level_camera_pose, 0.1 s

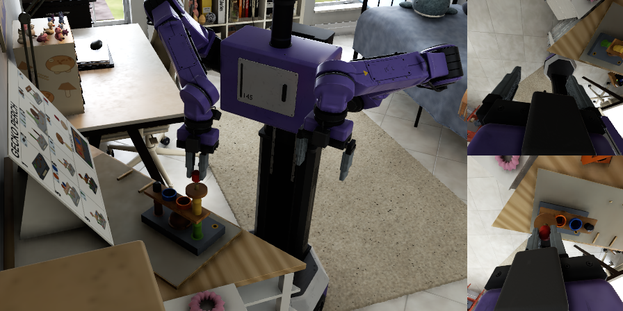R -68 751 1022, -3 99 -14, -96 1 27, 22. L 221 640 911, 1 100 2, -86 0 52, 94. Base. Camera 1006, 2 56 83, 100 -3 0
R483688505497599486404501527022 L555660478501600502414500552094 B500500500

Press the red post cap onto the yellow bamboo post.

R483691505497599486404500527000
